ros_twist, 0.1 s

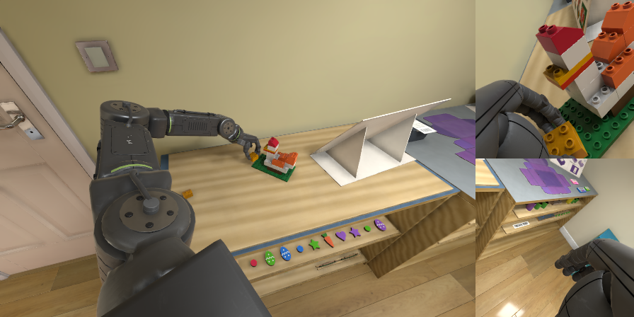R 503 -348 337, 0 0 -100, 100 0 0, 81, tips 13 -10 103, 18 89 104, 3 90 105, -11 90 102, -24 88 86. L 485 508 66, 9 -20 -97, -99 -12 -7, 26, tips 12 -19 104, 20 -57 106, 5 -58 105, -9 -34 48, -18 -34 44. Base. Head 55 42. Camera 100 69 571, 43 61 -67, 82 -58 0

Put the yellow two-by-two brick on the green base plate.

right_twist: {linear: {x: 0.000, y: 0.000, z: 0.000}, angular: {x: 0.00, y: 0.00, z: 0.00}}
right_gripper: {position: 0.081}
right_thumb: {thumb_x: 0.000, thumb_y: 0.000, thumb_z: 0.000}
right_index: {index_x: 0.000, index_y: 0.000, index_z: 0.000}
right_middle: {middle_x: 0.000, middle_y: 0.000, middle_z: 0.000}
right_ring: {ring_x: 0.000, ring_y: 0.000, ring_z: 0.000}
right_little: {little_x: 0.000, little_y: 0.000, little_z: 0.000}
left_twist: {linear: {x: 0.147, y: 0.001, z: -0.037}, angular: {x: -0.08, y: 0.23, z: 0.53}}
left_gripper: {position: 0.011}
left_thumb: {thumb_x: 0.000, thumb_y: 0.000, thumb_z: 0.000}
left_index: {index_x: 0.000, index_y: 0.000, index_z: 0.000}
left_middle: {middle_x: 0.000, middle_y: 0.000, middle_z: 0.000}
left_ring: {ring_x: 0.000, ring_y: 0.000, ring_z: 0.000}
left_little: {little_x: 0.000, little_y: 0.000, little_z: 0.000}
cmd_vel: {linear: {x: 0.000, y: 0.000}, angular: {z: 0.00}}
head: {pan: 0.00, tilt: 0.00}
